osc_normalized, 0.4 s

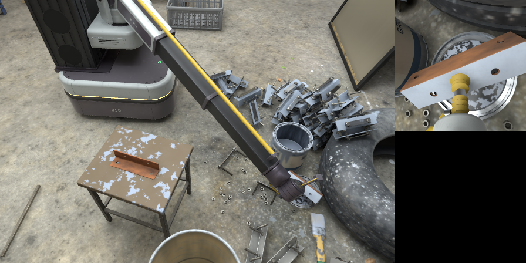R 878 -586 66, 48 52 -71, 62 -77 -14, 0. Camera 516 -1194 1091, -7 64 -76, 100 10 -1

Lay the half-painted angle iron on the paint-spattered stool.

[-0.206, -0.031, 0.480, -0.260, -0.134, 0.244, 1.00]
